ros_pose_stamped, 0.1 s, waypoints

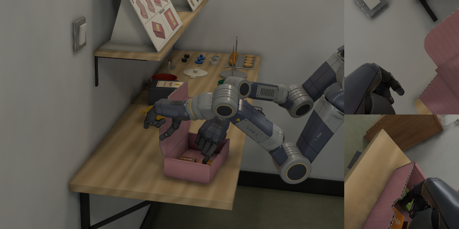R 491 200 33, 31 0 -95, -1 100 0, 33, tips 14 14 124, 15 80 125, 7 44 74, -10 41 65, -22 39 58. L 597 373 175, 50 0 -87, -87 0 -50, 23, tips 15 -20 124, 15 -73 126, 7 -43 74, -10 -40 66, -21 -39 59. Base. Camera 37 1744 799, 33 -87 -36, -93 -36 2
right_pose: {position: {x: 0.4912, y: 0.2004, z: 0.0333}, orientation: {x: -0.003, y: 0.988, z: 0.000, w: 0.157}}
right_gripper: {position: 0.0329}
right_thumb: {thumb_x: 0.0144, thumb_y: 0.0139, thumb_z: 0.1243}
right_index: {index_x: 0.0150, index_y: 0.0799, index_z: 0.1250}
right_middle: {middle_x: 0.0065, middle_y: 0.0439, middle_z: 0.0736}
right_ring: {ring_x: -0.0102, ring_y: 0.0405, ring_z: 0.0645}
right_little: {little_x: -0.0218, little_y: 0.0393, little_z: 0.0585}
left_pose: {position: {x: 0.5974, y: 0.3734, z: 0.1748}, orientation: {x: -0.684, y: 0.683, z: -0.183, w: 0.182}}
left_gripper: {position: 0.0232}
left_thumb: {thumb_x: 0.0146, thumb_y: -0.0202, thumb_z: 0.1242}
left_index: {index_x: 0.0149, index_y: -0.0734, index_z: 0.1257}
left_middle: {middle_x: 0.0067, middle_y: -0.0432, middle_z: 0.0742}
left_ring: {ring_x: -0.0100, ring_y: -0.0399, ring_z: 0.0659}
left_little: {little_x: -0.0214, little_y: -0.0393, little_z: 0.0592}
base: {forward: 0.0000, left: 0.0000, turn_left: 0.000}

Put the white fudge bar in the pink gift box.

right_pose: {position: {x: 0.4832, y: 0.1653, z: 0.1033}, orientation: {x: -0.003, y: 0.988, z: 0.000, w: 0.157}}
right_gripper: {position: 0.0330}
right_thumb: {thumb_x: 0.0145, thumb_y: 0.0138, thumb_z: 0.1243}
right_index: {index_x: 0.0150, index_y: 0.0789, index_z: 0.1250}
right_middle: {middle_x: 0.0066, middle_y: 0.0439, middle_z: 0.0739}
right_ring: {ring_x: -0.0102, ring_y: 0.0405, ring_z: 0.0665}
right_little: {little_x: -0.0214, little_y: 0.0392, little_z: 0.0588}
left_pose: {position: {x: 0.5969, y: 0.3729, z: 0.1753}, orientation: {x: -0.681, y: 0.685, z: -0.184, w: 0.181}}
left_gripper: {position: 0.0233}
left_thumb: {thumb_x: 0.0148, thumb_y: -0.0200, thumb_z: 0.1242}
left_index: {index_x: 0.0148, index_y: -0.0734, index_z: 0.1257}
left_middle: {middle_x: 0.0066, middle_y: -0.0432, middle_z: 0.0743}
left_ring: {ring_x: -0.0100, ring_y: -0.0399, ring_z: 0.0666}
left_little: {little_x: -0.0209, little_y: -0.0394, little_z: 0.0593}
base: {forward: 0.0000, left: 0.0002, turn_left: 0.000}
